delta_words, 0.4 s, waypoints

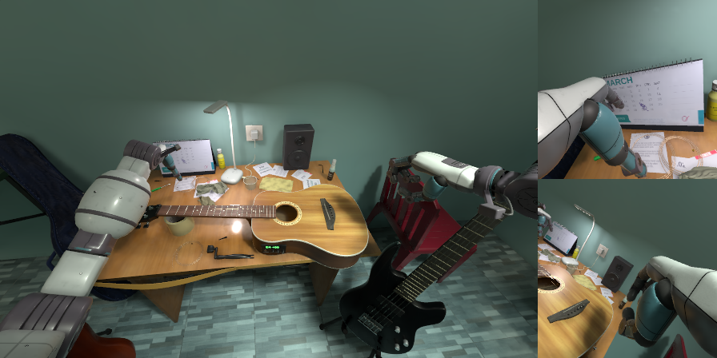R 358 372 406, -23 90 37, -33 -42 84, 5, tips 24 40 133, 27 76 135, 9 54 93. L -424 523 701, 10 94 32, 56 21 -80, 77, tips 22 7 153, 22 -126 154, 9 -54 93. Base. Head -6 40. Camera 637, 0 64 76, 100 0 0

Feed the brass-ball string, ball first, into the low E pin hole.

R right 0 open 1t500500500i500500500m500499500 L right 31 near 6 tipnear 2 cw 14 close 24t500482500i500517501m499500500 B500500500 E500500
